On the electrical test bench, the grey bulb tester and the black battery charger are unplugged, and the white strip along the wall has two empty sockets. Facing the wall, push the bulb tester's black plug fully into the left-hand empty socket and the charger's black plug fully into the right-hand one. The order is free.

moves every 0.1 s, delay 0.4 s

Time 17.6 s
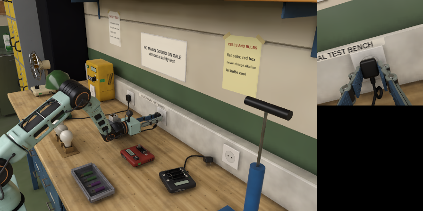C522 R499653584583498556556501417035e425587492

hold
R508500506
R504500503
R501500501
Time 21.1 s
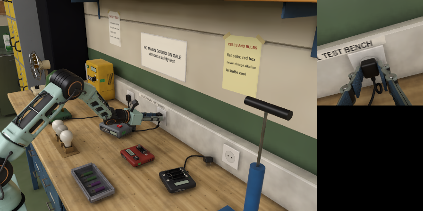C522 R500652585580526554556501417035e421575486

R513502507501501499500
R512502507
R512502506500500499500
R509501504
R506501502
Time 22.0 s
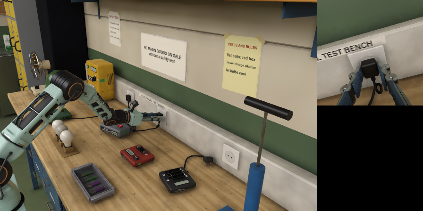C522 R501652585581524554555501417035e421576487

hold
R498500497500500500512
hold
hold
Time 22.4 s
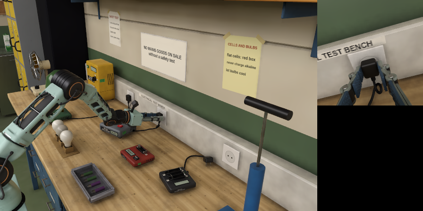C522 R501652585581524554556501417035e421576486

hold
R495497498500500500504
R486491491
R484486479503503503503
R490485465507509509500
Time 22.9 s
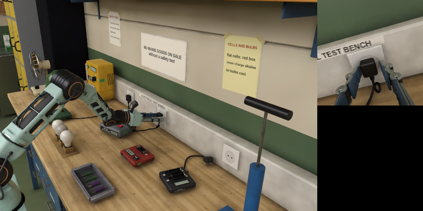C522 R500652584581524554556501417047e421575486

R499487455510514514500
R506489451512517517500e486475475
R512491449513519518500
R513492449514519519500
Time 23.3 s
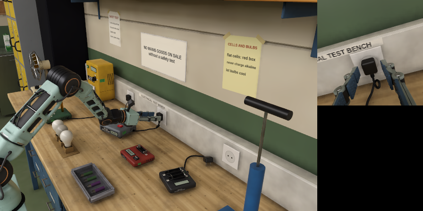C522 R495648578581525552553506415054e417567480

R515494451514518519500
R518495451514519519500
R522497453513519519500
R526500455513519519500
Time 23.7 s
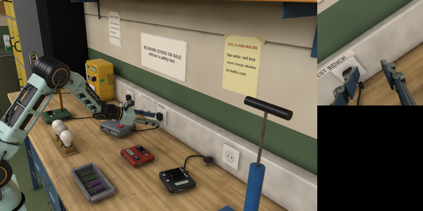C522 R497643556585538537525532409054e412557468

R532503457513519519500
R536506460513518518500
R541510462513518518500
R545513464513518518500
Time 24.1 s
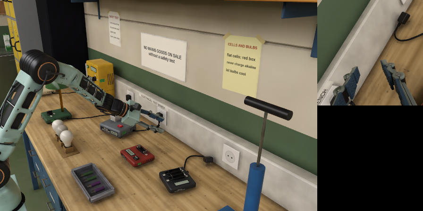C522 R506641535580555524488553416054e409552458

R547515466513517517500
R547516468513517517500
R541514473511514514500
R531510480508510510500
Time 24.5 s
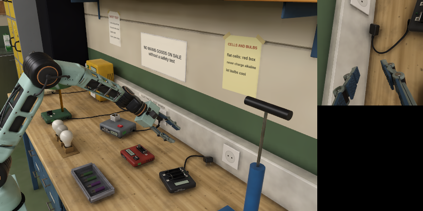C522 R522644518568572516451560437054e420557450

R519505487506507506500
R508502494
R502500499500501500500
hold
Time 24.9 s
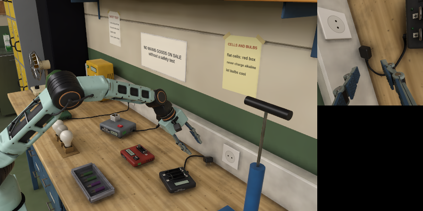C522 R541651505553584516425554462054e437571443

R500501500
hold
R501501501500500500497
R507507504500501502500
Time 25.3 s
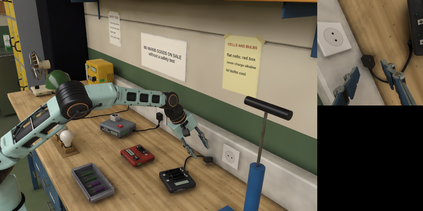C522 R545651502550585516421552467054e439573442

R513515508500502503500
R515519508
R512517506499501501500
R510515504
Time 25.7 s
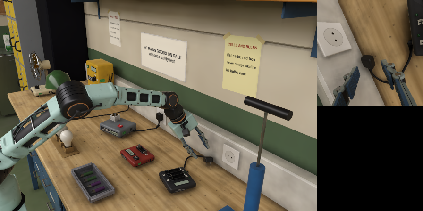C522 R545652502550585516421552467051e440575443

R508514503
R505509501
hold
hold
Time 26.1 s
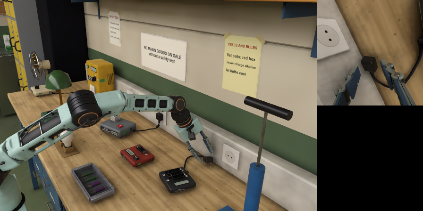C522 R551659505547587515419549468051e446585448

R500500500500500500460
R501500500500500500460
R501500500500500500460
R500501500500500500490
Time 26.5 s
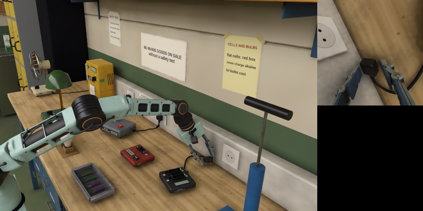C522 R553663506547587514419549468051e447587449

R500501500500500500490
R500501500500500500490
hold
hold
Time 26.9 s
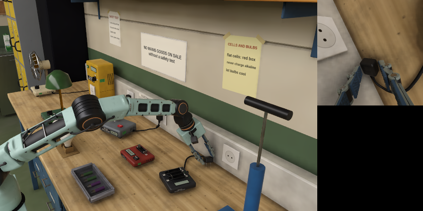C522 R553662506547587515419549468042e447587449

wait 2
R494493493499497499500
R489485485498494496500
R491482480496489490500
R496488479492483486500
R499492479491481485500
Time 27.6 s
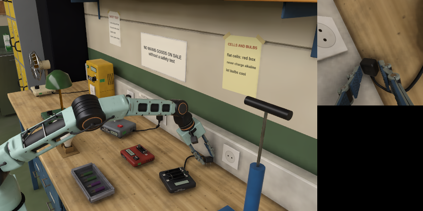C522 R552662506547587515419550468042e446585447

R499492480491481485500
R499492481491481485500
R500493482491480485500
R501494482491480485500
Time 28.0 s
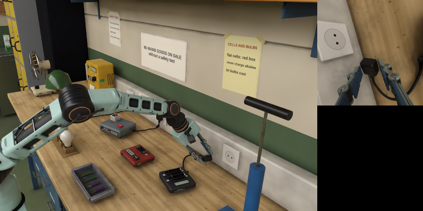C522 R549656497559579518437558449042e438572437

R502495484491480485500
R502496487492480485500
R503496488492479485500
R503497490492479486500e503503496
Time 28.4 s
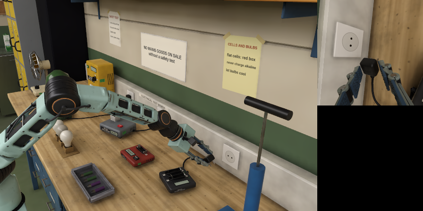C522 R549653489569567527470561426042e432565431

R505499490492479486500e508508490
R507500491493478486500
R508499492493478487500
R507500494493478487500
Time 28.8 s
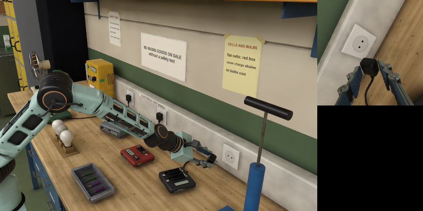C522 R551651483573554542509553416042e430564431

R508501496493478487500
R509502494493478487500
R509501495493478487500
R508501496493478487500
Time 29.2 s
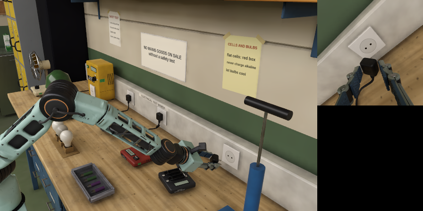C522 R554651479566546560546538420042e436571425

R508502496493478487500
R508502496494481488500
R506501497495485491500
R503500498497492495500
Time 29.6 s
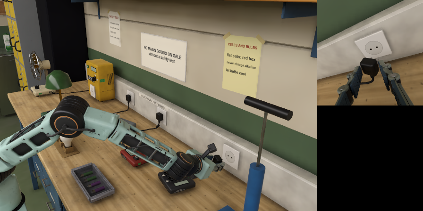C522 R557651477552541575576518438042e445583422

hold
hold
hold
R506498505501499500500
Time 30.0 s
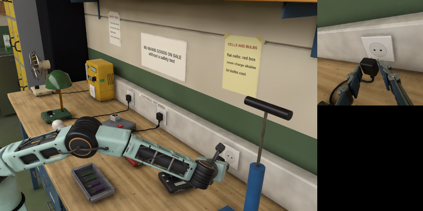C522 R560652476536542583592500460042e451596422

R511497509
R512499510
R510499507
R509499505
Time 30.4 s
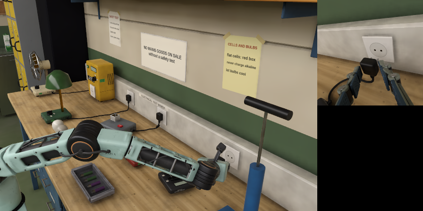C522 R561652476537541583592500460042e452598422

R508500505
R507500505501500499500
R507500505
hold
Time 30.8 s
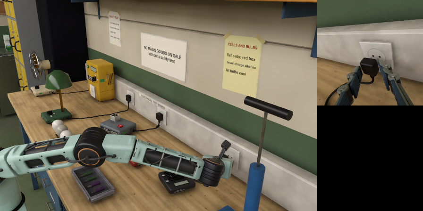C522 R565651479536541584592500461042e455606425

hold
R502499502
hold
hold
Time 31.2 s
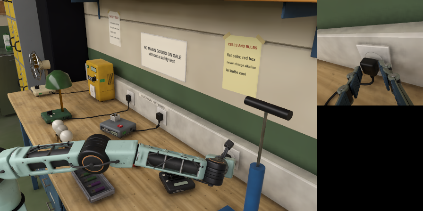C522 R568651481535540584592501461042e456611426

R501499501
R500499500500500499510
R500499500500500499507
hold
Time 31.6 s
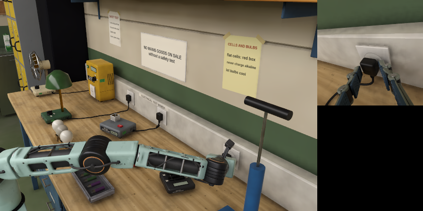C522 R568651481536540584592501461042e456611426

hold
hold
hold
R501500500500506500500
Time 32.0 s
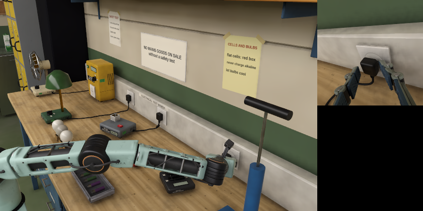C522 R568651481536540584592500461048e456610426

R500500501500513500500
R497499502500516500500
R498500502500516501500
R498501501500516501500
R498500501499515501500
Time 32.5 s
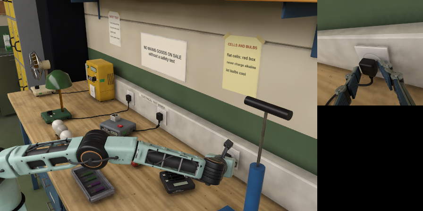C522 R568651481544539581588500452049e453599425

R498500502499515501500
R498500503500516500500
R498500502500516500500e490485500
R498500501500513501500
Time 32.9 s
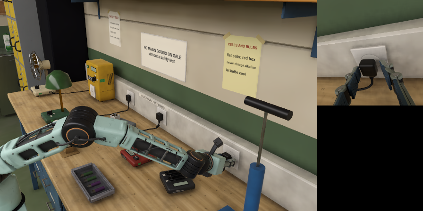C522 R567651482562540568574501433049e446584425

R498501502500507501500
hold
hold
R500500500500500500460
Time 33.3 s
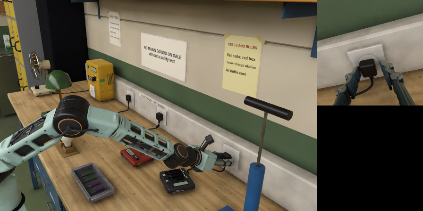C522 R566651483575540552557501418049e441577425

R500500500500501500460
R500500500500500500460
R500499500500500500460
R501499499500500500490
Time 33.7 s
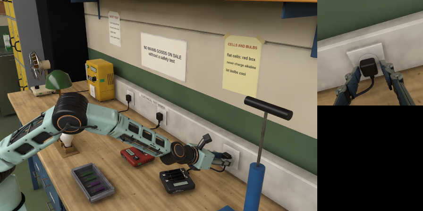C522 R566651483576541551555501417049e441577426

R501499499500500500490
R502500499500500500490
R506500502
R510501505500501499500
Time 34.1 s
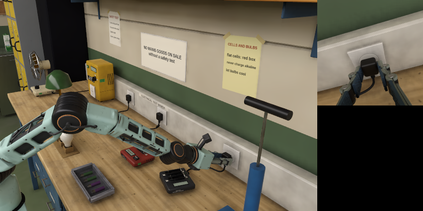C522 R566651483576541551555501417035e441577426

R513502508
R516502509
R515502508
hold
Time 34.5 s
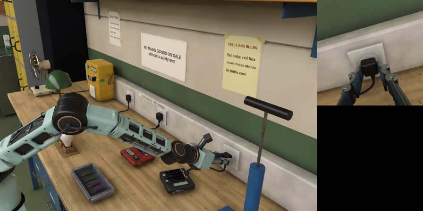C522 R567651484576541551555501417035e442578426

R509501505
R506500502
R502499500
R499499498
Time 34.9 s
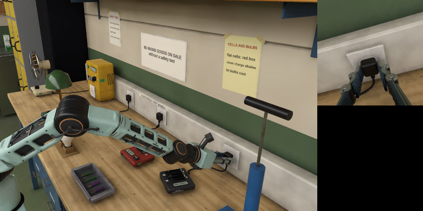C522 R568651484576541551555501417035e443579426

hold
hold
R499498498500500500512
hold
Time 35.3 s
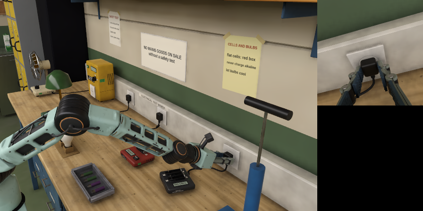C522 R568651484576541551555501417035e442578426

hold
hold
R499499500500500500505
R492493495
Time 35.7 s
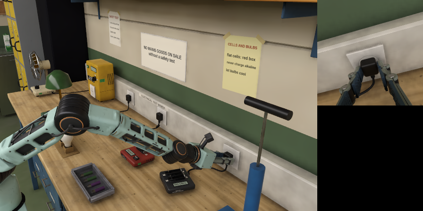C522 R568651484576541551555501417045e442578426

R485486489500500500511
R478477484
R473470482500500500516e471470488
R471467482e468470488
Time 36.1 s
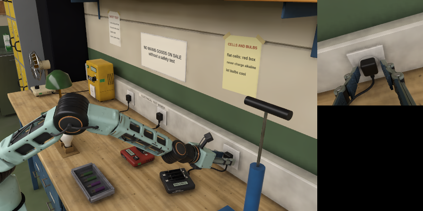C522 R566650483576541551555501417052e440576426

R472468483500500500511
R477473486
R483480490
R492490495
